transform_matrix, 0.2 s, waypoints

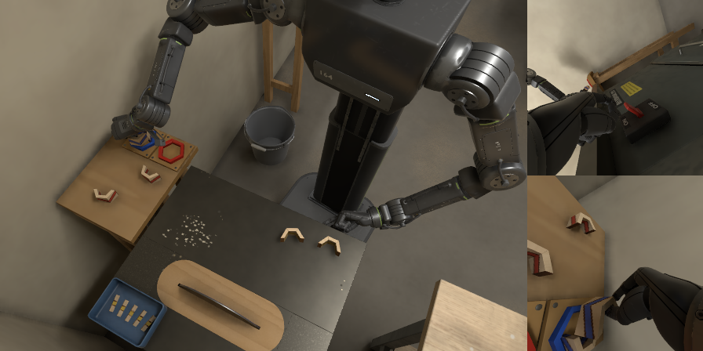R 418 -540 989, -24 -43 -87, 82 -57 5, 0, tips 13 30 104, 14 47 105, 6 38 53, -9 35 47, -18 35 43. L 272 121 820, 96 -14 -26, 14 99 0, 0, tips 28 -65 79, 24 -92 102, 4 -33 53, -8 -31 49, -19 -31 46. Base. Camera 691 181 1878, -39 -30 -87, -58 81 -2
right matrix: 0.516 0.821 -0.244 0.418 0.699 -0.568 -0.434 -0.540 -0.495 0.053 -0.867 0.989; gripper: 0.000; thumb: 0.013 0.030 0.104; index: 0.014 0.047 0.105; middle: 0.006 0.038 0.053; ring: -0.009 0.035 0.047; little: -0.018 0.035 0.043
left matrix: -0.261 0.140 0.955 0.272 0.038 0.990 -0.135 0.121 -0.965 0.002 -0.263 0.820; gripper: 0.000; thumb: 0.028 -0.065 0.079; index: 0.024 -0.092 0.102; middle: 0.004 -0.033 0.053; ring: -0.008 -0.031 0.049; little: -0.019 -0.031 0.046
base: 0.000 0.000 0.000

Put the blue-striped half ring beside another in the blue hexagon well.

right matrix: 0.655 0.679 -0.333 0.401 0.571 -0.732 -0.370 -0.563 -0.495 0.052 -0.867 0.982; thumb: 0.014 0.042 0.100; index: 0.016 0.035 0.101; middle: 0.006 0.038 0.052
left matrix: -0.261 0.140 0.955 0.272 0.038 0.990 -0.135 0.120 -0.965 0.001 -0.263 0.820; thumb: 0.028 -0.066 0.079; ring: -0.008 -0.032 0.049; little: -0.018 -0.031 0.046
